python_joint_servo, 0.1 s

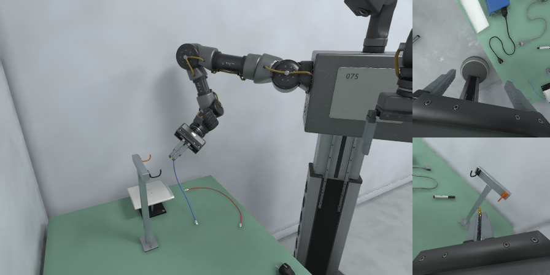R joints 20 105 -109 134 74 -26 25, 302 -612 293, 85 -33 -41, -1 -79 62, 5. L joints 145 -9 -132 99 -30 46 -157, 457 -16 464, 0 0 -100, 0 -100 0, 110. Torso joints 866. Base. Camera 1039 -259 696, -88 -28 -38, -30 95 0
right.servo_j([0.349, 1.826, -1.906, 2.331, 1.297, -0.458, 0.428])
right.gripper.move(0.005)
left.servo_j([2.533, -0.158, -2.297, 1.735, -0.516, 0.807, -2.731])
left.gripper.move(0.110)
torso.move(0.866)
base.move(0.000, 0.000, 0.000)

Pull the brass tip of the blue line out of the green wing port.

right.servo_j([0.410, 1.843, -1.875, 2.342, 1.282, -0.461, 0.257])
right.gripper.move(0.000)
left.servo_j([2.532, -0.158, -2.298, 1.734, -0.516, 0.806, -2.732])
